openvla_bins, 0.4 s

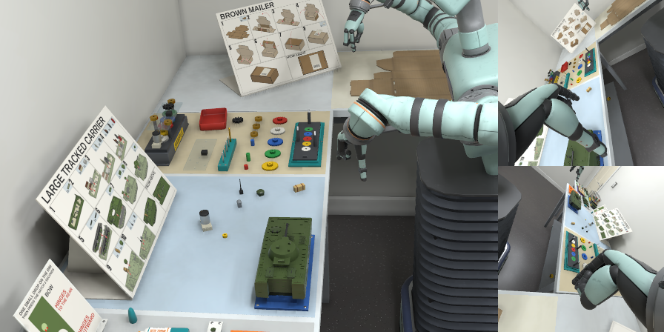R 326 -366 1933, 9 85 52, -65 44 -62, 0, tips 18 37 68, 15 40 104, 5 36 62. L 221 0 1347, 8 85 52, 40 45 -80, 61, tips 13 11 103, 13 -89 104, 5 -37 62. Base. Camera 919, -9 -85 -52

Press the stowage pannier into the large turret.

128 128 128 128 128 128 0 128 128 128 128 128 128 128 128 128 120 125 149 125 99 110 157 128 122 129 128 138 129 128 128 128 128 128 128
